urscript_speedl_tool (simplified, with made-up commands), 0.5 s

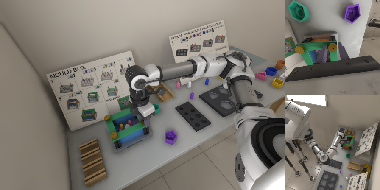R -48 493 378, 0 100 0, 56 0 -83, 35. Base. Camera 597, -7 67 74, 99 11 0

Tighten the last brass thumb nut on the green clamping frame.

speedl(in_tool([0.000, 0.001, 0.000, 0.01, 0.00, -2.24]), a=5)
rq_move(175)
set_base([0.000, 0.000, 0.000])
